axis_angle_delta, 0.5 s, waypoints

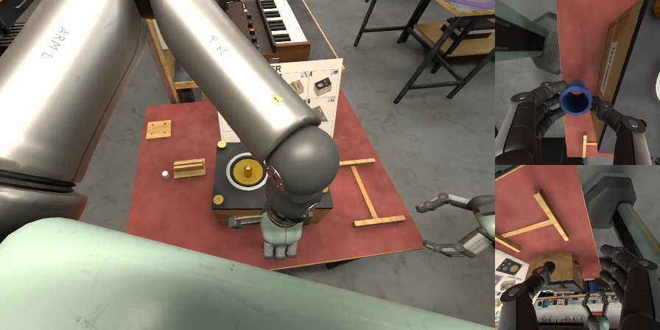R 363 -371 963, -6 57 -82, -99 -11 0, 70, tips 0 -45 145, 23 44 147, 0 43 147, -23 43 147. L 261 -16 971, 0 1 -100, 96 28 0, 44, tips 0 29 144, 23 -24 145, 0 -33 147, -23 -24 145. Base. Camera 121 13 1472, 52 12 -85, 23 -97 0

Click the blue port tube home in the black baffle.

right position: 0.0 0.0 0.0; gripper: 7.1; thumb: 0.0 0.0 0.0; index: 0.0 0.0 0.0; middle: 0.0 0.0 0.0; ring: 0.0 0.1 0.0
left position: 2.9 -3.0 5.1; gripper: 2.9; thumb: 0.0 -2.4 -0.8; index: 0.0 1.0 -0.3; middle: 0.0 2.2 -0.5; ring: 0.0 1.1 -0.3
base: 0.0 0.0 0.0
